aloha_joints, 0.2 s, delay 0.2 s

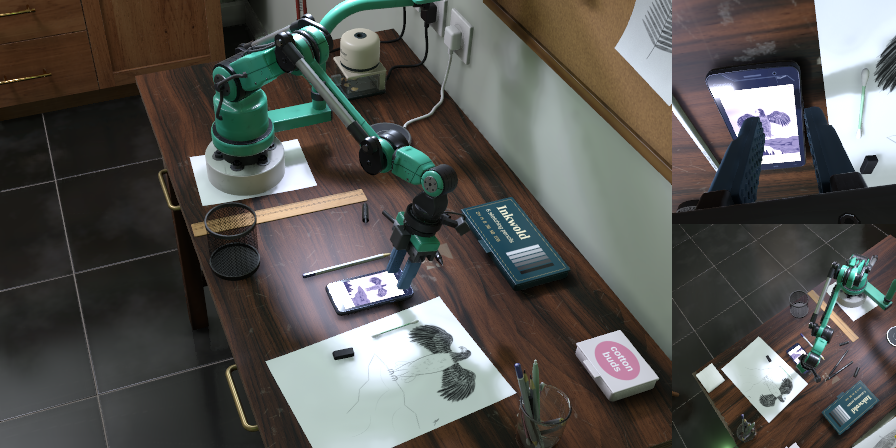R joints -26 54 120 -15 98 112, 389 140 49, -1 -29 -96, 100 5 -3, 27. Camera 1250 -278 998, -70 26 -66, 34 94 0
[-0.456, 0.950, 2.095, -0.262, 1.712, 1.959, 0.36]

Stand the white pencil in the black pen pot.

[-0.650, 0.707, 2.265, -0.332, 1.812, 2.172, 0.36]
